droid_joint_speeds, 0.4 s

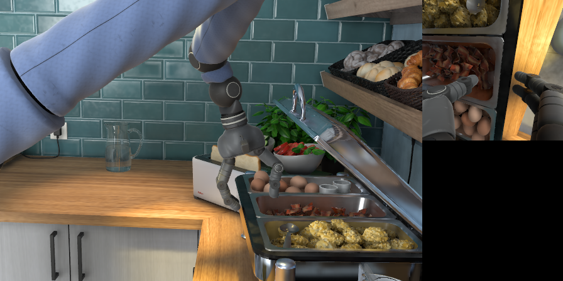R joints 132 29 -132 115 -68 9 28, 753 -231 234, 23 -21 -95, -72 62 -31, 74, tips 0 -42 176, 15 54 176, -15 54 176. Torso joints 738. Camera -125 -1016 612, 66 72 -21, 74 -67 2

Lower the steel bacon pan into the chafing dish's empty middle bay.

[0.01, 0.00, 0.00, 0.00, -0.01, 0.01, -0.01, 0.61, 0.000, 0.000, 0.000, 0.000, -0.013, 0.001, 0.000, -0.010, 0.001, 0.000]
